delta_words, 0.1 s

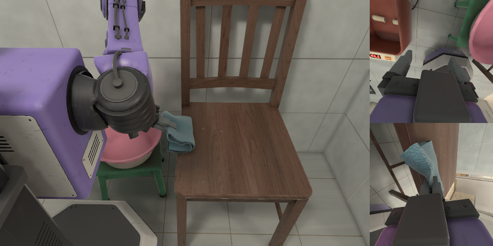R -52 654 662, 84 54 3, 54 -84 2, 10. L -571 667 689, 0 100 0, 100 0 -2, 94. Camera 1154, 0 69 72, 100 1 0

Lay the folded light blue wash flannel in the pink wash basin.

R left 43 up 35 away 14 tipnear 1 ccw 8 tipleft 7 close 4 L right 0
